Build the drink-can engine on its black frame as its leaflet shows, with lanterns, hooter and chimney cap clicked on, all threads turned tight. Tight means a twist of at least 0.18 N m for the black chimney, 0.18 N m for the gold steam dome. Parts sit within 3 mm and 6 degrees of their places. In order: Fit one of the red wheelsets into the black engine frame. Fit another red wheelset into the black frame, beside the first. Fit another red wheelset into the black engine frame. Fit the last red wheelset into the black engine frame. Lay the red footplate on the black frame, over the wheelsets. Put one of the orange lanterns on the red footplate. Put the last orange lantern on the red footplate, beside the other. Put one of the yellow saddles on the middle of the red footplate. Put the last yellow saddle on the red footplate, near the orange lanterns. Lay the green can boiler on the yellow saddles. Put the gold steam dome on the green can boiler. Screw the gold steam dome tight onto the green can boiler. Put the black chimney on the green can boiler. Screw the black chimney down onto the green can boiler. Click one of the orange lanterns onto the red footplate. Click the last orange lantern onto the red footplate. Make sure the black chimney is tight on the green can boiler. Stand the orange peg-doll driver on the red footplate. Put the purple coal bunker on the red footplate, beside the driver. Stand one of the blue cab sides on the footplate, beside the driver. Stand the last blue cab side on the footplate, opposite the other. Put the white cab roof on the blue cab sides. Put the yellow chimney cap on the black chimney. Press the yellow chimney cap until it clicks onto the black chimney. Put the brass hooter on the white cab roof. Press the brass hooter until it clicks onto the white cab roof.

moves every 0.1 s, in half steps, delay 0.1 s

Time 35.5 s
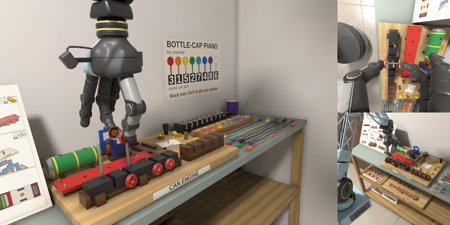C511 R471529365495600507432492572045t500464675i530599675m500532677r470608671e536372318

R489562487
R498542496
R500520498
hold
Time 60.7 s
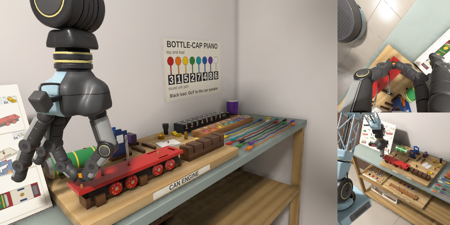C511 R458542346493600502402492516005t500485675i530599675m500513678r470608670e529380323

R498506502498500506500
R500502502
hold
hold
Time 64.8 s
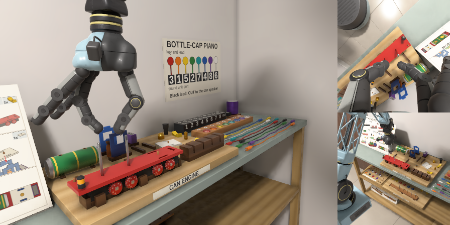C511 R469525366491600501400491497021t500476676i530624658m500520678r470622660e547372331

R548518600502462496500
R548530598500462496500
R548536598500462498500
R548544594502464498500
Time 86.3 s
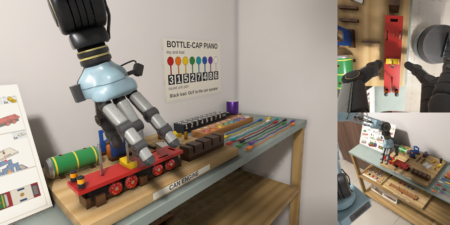C511 R475537368519597516568499426058t500458676i530624657m500539678r470624657e496409267

hold
R503498508498488498500t500503500m500496500
R506498526492462495500t500507500m500493500
R511496541486442495500t500510500m500490500
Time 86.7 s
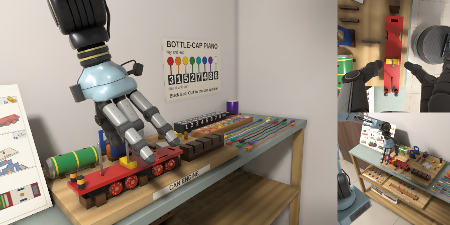C511 R475537369519597516570498429057t500459676i530624657m500539678r470625656e496408267

R514498547484436495500t500512500m500489500
R514498545486434495500t500505500m500497500
R512500543486434495500t500508498i500498502m500489497r500498501
R514500545486434495500t500502500i500501500m500498500r500499500
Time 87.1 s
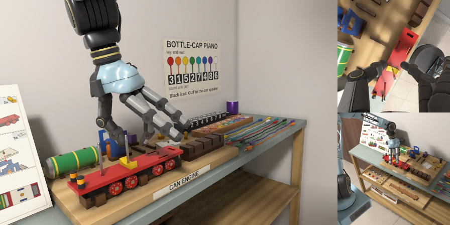C511 R477537378517597514594488468035t500469676i530624657m500528678r470625657e500402282

R516500547488436495500t500504500m500496500r500501499
R512500545488436497500t500508498i500498502m500490497r500500501
R512500543488434497500t500501500i500499500m500499500r500501500
R514500547488434497500t500502500m500498500
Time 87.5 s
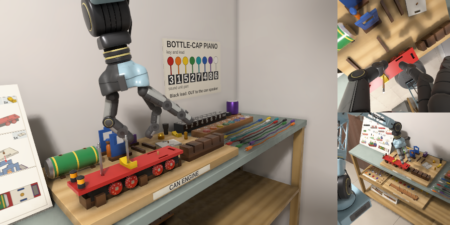C511 R480537388515598512597483517024t500474675i530624658m500522677r470625657e505397297

R514500547488434497500t500499501i500503497m500504502
R514502547488434499500
R514502545490436499500i500505496
R514500547490436499500i500505496
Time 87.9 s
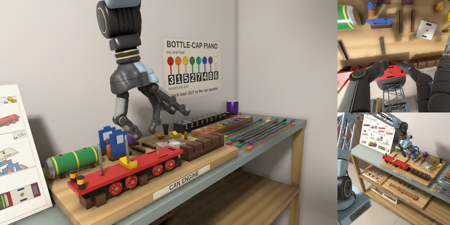C511 R482537398512599510576484563023t500475676i530621660m500522678r470624657e512393313

R514500545490434499500i500503497m500501500
R514502547490434499500
R514502549492434499500
R514502547492434501500i500503497
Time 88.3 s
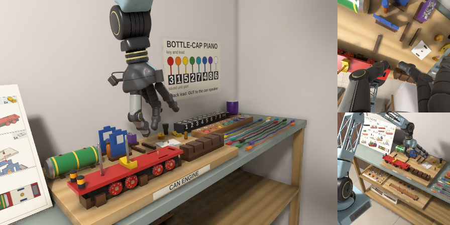C511 R485537408509599508536489593025t500475676i530623659m500523678r470625657e520392327

R514502547492434501500
R516502549492434501500
R514502549492434501500e539508555
R514504547494434500500
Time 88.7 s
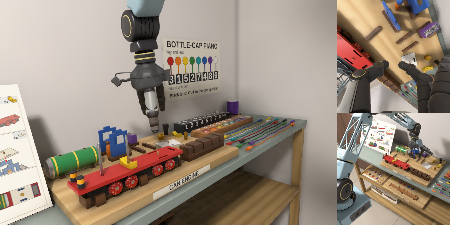C511 R488538418507600506487494599025t500475676i530622659m500523678r470625657e528393340

R514504547494434500500
R516502549494434502500
R516502551494434502500
R514502551496434502500
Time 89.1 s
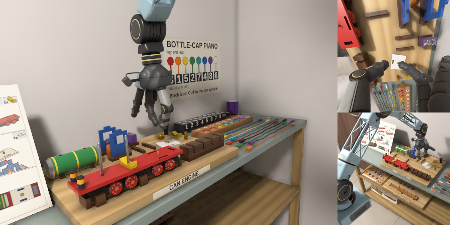C511 R491539428504600504441499581025t500475676i530622659m500523678r470625657e537396352

R514504549496434502500
R514504551496434504500
R516504553496434504500
R516506553498434504500
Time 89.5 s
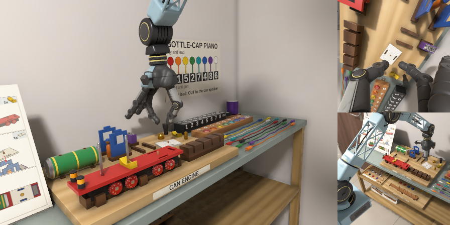C511 R494539439501600502409500542025t500475676i530622659m500523678r470625657e546401363

R514504553498434504500
R517504555498432504500
R517506559498432504500
R517510561498436504500
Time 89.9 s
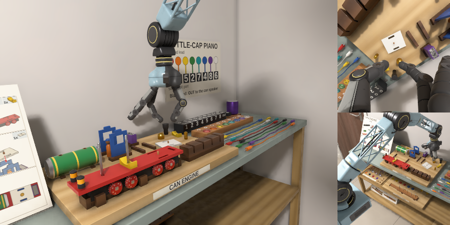C511 R497540451499600500400499493025t500475676i530622659m500523678r470625657e556408373

R517512565500440504500
R517518559500454504500
R511528541500476504500
R506530520
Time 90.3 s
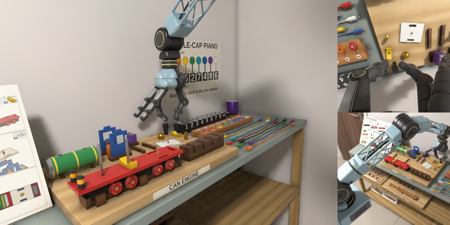C511 R500543464497600498413496451025t500475676i530622659m500523678r470625657e563420383

R502518506
R500502502502500500500
hold
hold
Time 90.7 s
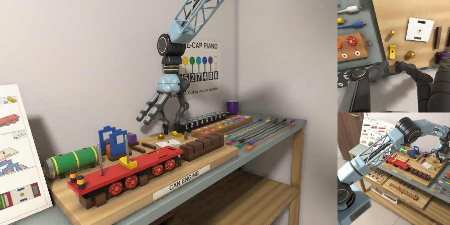C511 R501547466496600498414496448025t500475676i530622659m500523678r470625657e563424385

R506516496502500498500
R510532495
R508540495502500498500
R504538500
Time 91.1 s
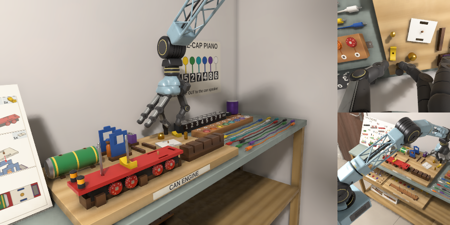C511 R502550466497600499414497448025t500475676i530622659m500523678r470625657e563425385

R500530500
R500520500
R502510500
hold
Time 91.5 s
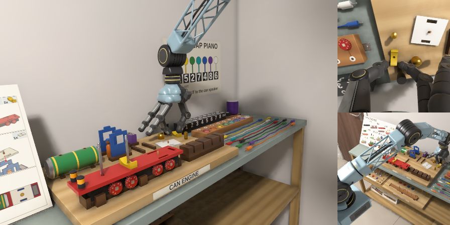C511 R502557466498600500414498448025t500475676i530622659m500523678r470625657e562428386

hold
Rt500503500i500502498m500497500
Rt500505500m500495500
hold
Rt500501500i500503497m500495500
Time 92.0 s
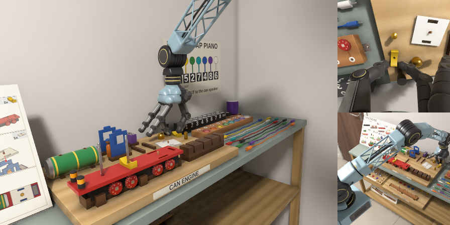C511 R502557466497600500414498448021t500477676i530622660m500522678r470625657e562428386

Rt500499500m500495500
Rm500495500
Rt500504499i500503497m500496498r500499501
R500502500t500507498i500500499m500493497r500496503
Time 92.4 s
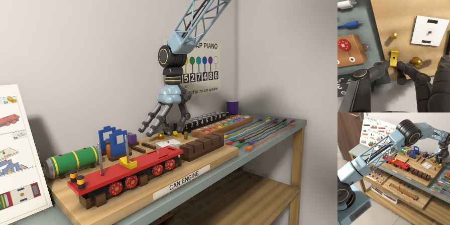C511 R502557466497600500414498448018t500477676i530621660m500518678r470625657e562428386

Rt500509497i500495504m500490496r500492506
Ri500493505r500493506
R500500496500504500500t500509497i500494504r500492506
R501498492500512500500i500497502r500492506
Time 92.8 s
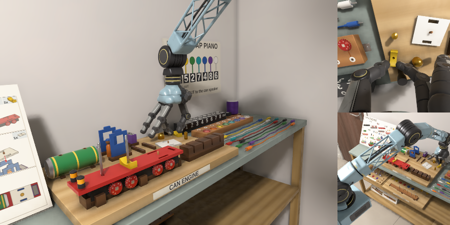C511 R503557466498600500414498448014t500478676i530613667m500515677r470618662e562429386

R505498484500520500500i500500499r500492506
R508498477500528500500i500502499r500492505
R508498473500534500500r500492505
R508498471498536500500
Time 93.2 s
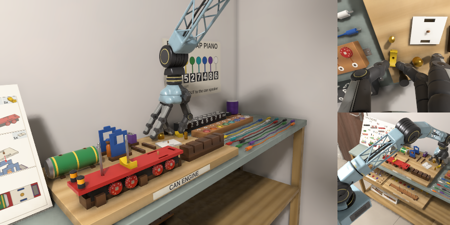C511 R504557464498600501408498460014t500477676i530605672m500514677r470609669e562425384

R507500467498534500500r500495503
R505500465498534502500i500501499
R501502468496528502500
R494502472496516500500
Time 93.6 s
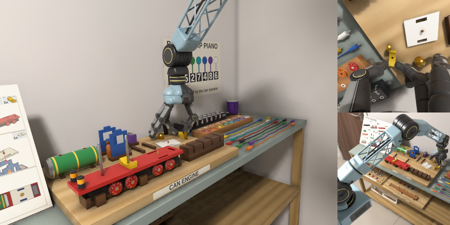C511 R508557461498600503401498483015t500473677i530607671m500511676r470602674e561419382

Rr500499500
hold
Rr500499500
Rt500514496i500504498m500497499r500502499
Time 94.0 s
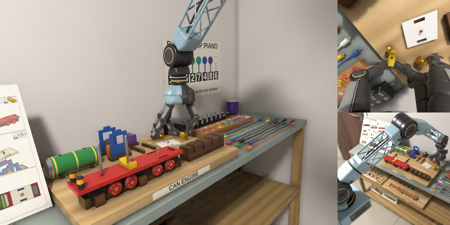C511 R508557460498600504401499488015t500472678i530603673m500510676r470600674e560418381

R491502483t500509497i500508495m500504500r500512493
Rt500504498i500514490m500511502r500516490
Rt500502498m500512502r500516489
Rt500504498m500509502r500514489
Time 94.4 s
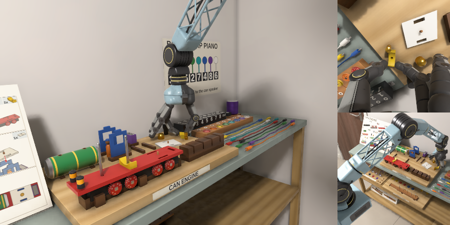C511 R508557460498600504401499488020t500471678i530611668m500514676r470610669e560418381

Ri500507494r500510492
R493486487t500509497i500508493
R493458487t500510497
R491446489t500512496
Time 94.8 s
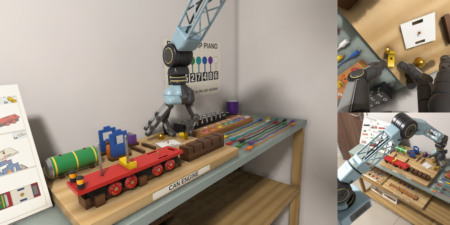C511 R508557459498600503401498488033t500467678i530621660m500523678r470624657e560417381

R500468498t500503499
R504496502t500499501
R502502502498502500500
R500498500t500498501
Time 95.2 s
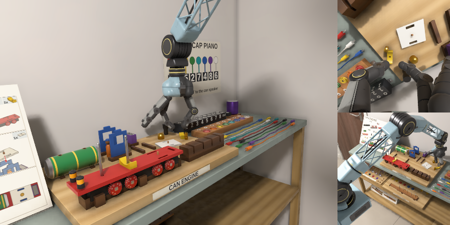C511 R507550457498600502401498490024t500476675i530625657m500523678r470625657e561413379

R507494491498488502500t500500501m500499500
R516486477497468508500t500504499i500498502m500494498r500499501
R527482464495452512500t500501500i500500499m500499500r500500499
R533488459495446514500
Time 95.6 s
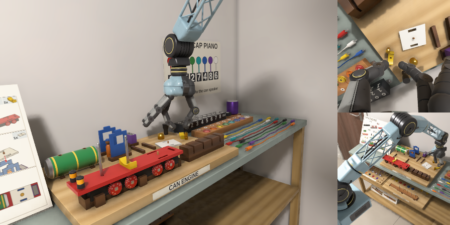C511 R508549455495600500402495480023t500476676i530625657m500522678r470624657e565411379

R525500468495458512500i500501499r500502498
R513500485498480506500i500503497r500503497
Ri500503497r500503497
Ri500504496r500505496
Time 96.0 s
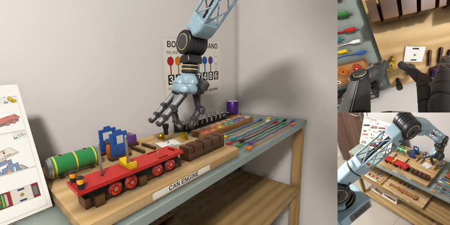C511 R513547449488599495413488453022t500476676i530621660m500522678r470621660e577407381

R502502500498500500500i500503497r500503497
Rr500505496
R500500500
R500510500i500503497
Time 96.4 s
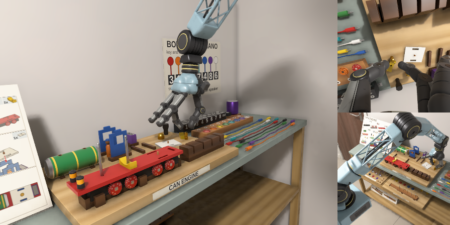C511 R514548449488599495413487453022t500476676i530620661m500522678r470622660e577407381

R502528500r500501499
R504538502i500503497
R502532502i500503497
R500520500i500503497
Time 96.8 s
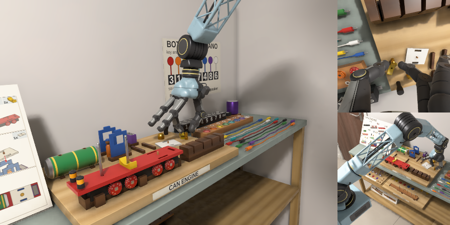C511 R514552449489599494413487453022t500476676i530618663m500522678r470625657e577410383

Ri500503497
hold
Ri500505496
hold
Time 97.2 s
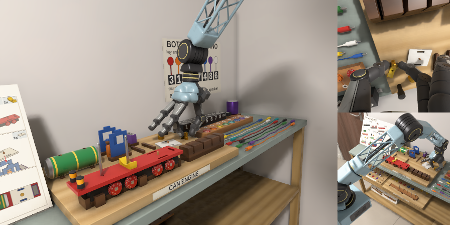C511 R514555449488599495413487453022t500476676i530616665m500522678r470625657e577412384

Rt500503500i500509492m500497500
Rt500505500m500495500
Ri500504496
Rt500505500m500495500
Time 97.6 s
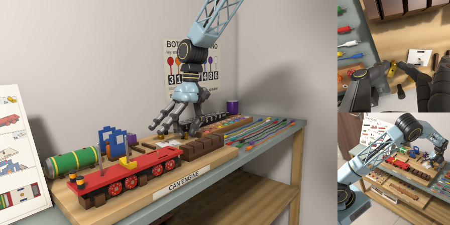C511 R514555449488599495413487453018t500478676i530621660m500519678r470625657e577412384

Rt500505500m500495500
Rt500505500m500495500
Rt500504498m500493497r500499501
Rt500514494i500501499m500477489r500495504
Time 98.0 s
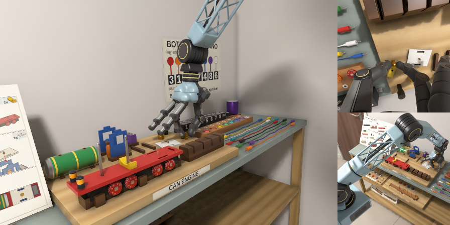C511 R514555449488599495413487453010t500483676i530620661m500516679r470625657e577412384

Rt500523488i500497502m500463479r500493506
Rt500526486i500494505m500461476r500493506
R500492500t500527486i500494505m500461476r500492506
R500480500500498500500t500526487i500496503r500492506
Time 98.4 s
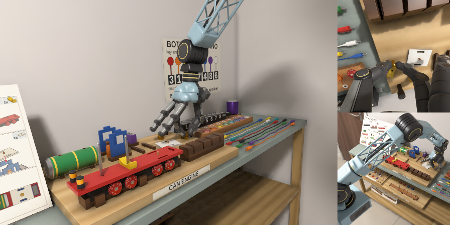C511 R514555449488599495413487453006t500484675i530614666m500513677r470619662e577412384

R505478492502492498500i500496502r500492506
R516492477504486496500i500497502r500492505
R523506466502484494500i500497502r500492505
R527512462502486496500i500495503
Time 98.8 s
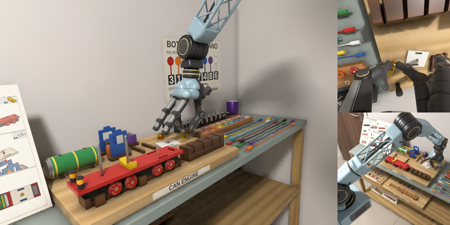C511 R515552447490599495415489448006t500485675i530609669m500514677r470609669e577408382

R522510470502490498500i500496502r500494503
R511506483500496498500
Ri500497502r500496502
Ri500495502r500495502
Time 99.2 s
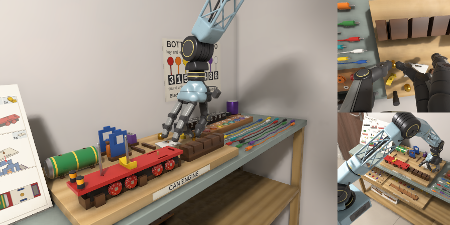C511 R520554441493600496419492442006t500485675i530604672m500514677r470601674e578405380

hold
R502500502498500500500
R502506502494500504500i500496502r500498501
R502506502494500504500
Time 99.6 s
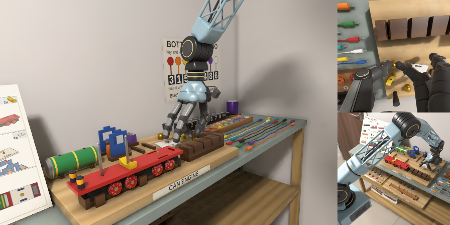C511 R520554441493600495419491442006t500485675i530599674m500514677r470596676e578405381

hold
hold
hold
hold
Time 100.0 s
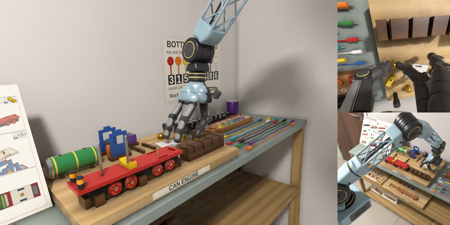C511 R520555441491599493419488442006t500485675i530596676m500514677r470595676e580407382

Rt500513494m500479490
Rt500501500m500499500
R500500500t500499500m500501500
hold
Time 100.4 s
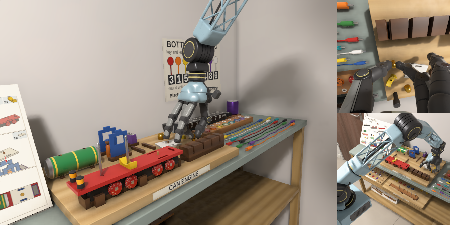C511 R520555441491599493419488442007t500484675i530596676m500515678r470595676e580407382

Rt500499499
R500500500m500500499
Rt500496499m500503499
Rt500496500m500504500
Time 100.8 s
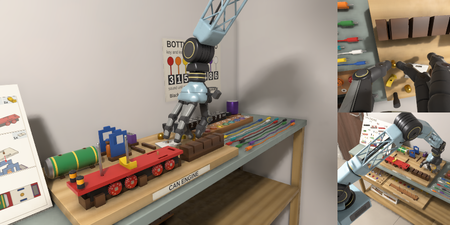C511 R520555441491599493419488442011t500482675i530596676m500516678r470595676e580407382

Rm500503500
Ri500513493r500513493
R500492500t500499501i500517490m500501501r500517491
R500476500t500499501i500522486r500519488
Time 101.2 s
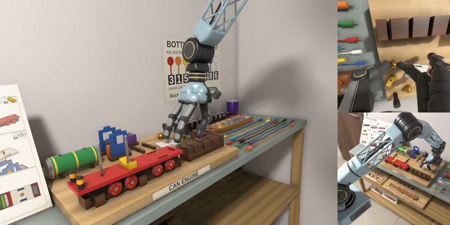C511 R520555441491599493419488442018t500479675i530598675m500520677r470598675e580407382

R500462498t500499501i500516489r500516489
R500458498i500511491m500501500r500513490
R500468500
R500484500i500504496
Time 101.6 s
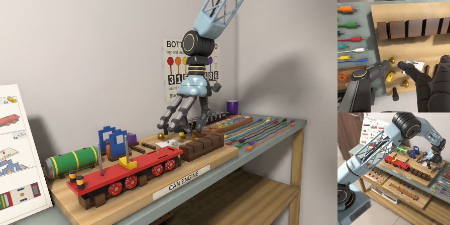C511 R520548441491599493419489442020t500477676i530621660m500521678r470620661e581403380

Ri500503497r500502498
Ri500503497
Ri500503497
R498500506502488504500t500497500i500503497m500503500
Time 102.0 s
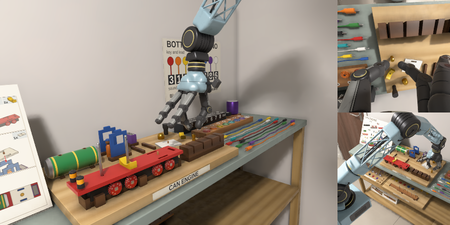C511 R520546441491599493419488442021t500477676i530618662m500521678r470624657e582402379

R491496517505466508500t500493500i500506494m500506500
R488498525507450511500t500490500m500509500
R484502527509444511500t500488500i500507494m500511500
R484506527511442511500t500489500m500510500
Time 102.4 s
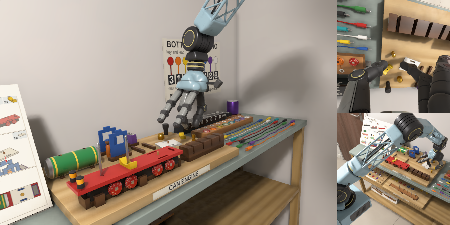C511 R518546445487599493438487422035t500470676i530619662m500528678r470624657e586404382

R482508528511442513500i500503497m500507500
R484510529511444513500i500503497
R486512529513446513500i500503497
R484514527515446511500i500503497
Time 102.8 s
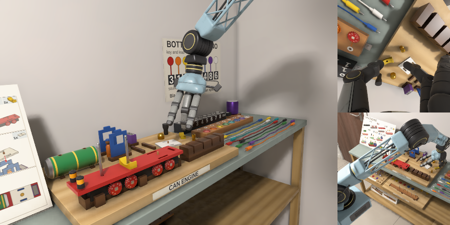C511 R514548451482598494478490403052t500461676i530620661m500537678r470624657e592412387

R484518525515448511500i500505496
R488518519511460509500i500503497
R495508510i500505496
R498500502502496502500
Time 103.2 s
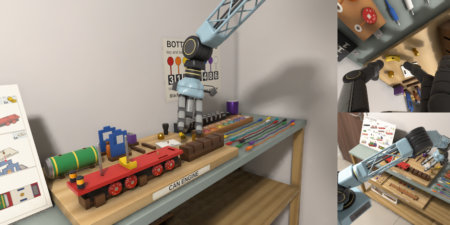C511 R511551456477597496512498401053t500461676i530621660m500537678r470624657e597421391

hold
Ri500501499
R500510500500500500500
R500526500500498500500
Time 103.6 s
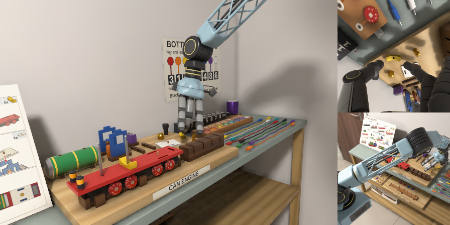C511 R511551456477597496512499401053t500461676i530625657m500537678r470624657e598421392

R500536502
R500530502500498502500
R500516500
hold
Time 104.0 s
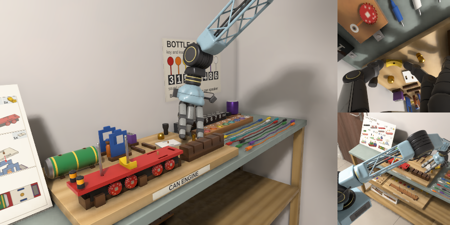C511 R511557456476597496514499401052t500461676i530625657m500537678r470624657e597426393

R500506500
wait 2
Rt500503500m500496500
Rt500505500m500495500
hold
Rt500505500
Rt500505500m500495500
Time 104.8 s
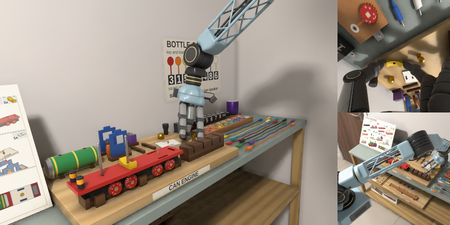C511 R511557456476597496514499401050t500462676i530625657m500536678r470624657e597426393

Rt500506500m500494500
hold
Rt500506499m500494499
Rt500507499m500495499
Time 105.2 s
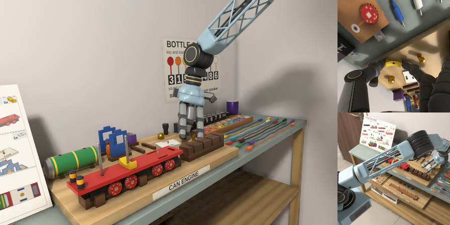C511 R511557457476597496514500401045t500463677i530625657m500532678r470624657e597426393

hold
Rt500502499m500499500
Rt500505499i500498502m500495499r500498502
Rt500508498i500494505m500491498r500493506
Rt500510498i500493506m500489497r500493506
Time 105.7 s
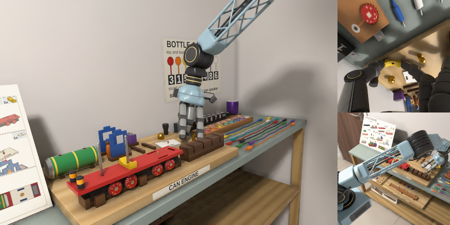C511 R511557457476597497514500401042t500464676i530624658m500528678r470624658e597426393

R500492494i500492506r500492506
R499470492t500510498i500492506r500492506
R493444485t500510498i500492506r500492506
R483424465t500509498i500492505m500490497r500492505
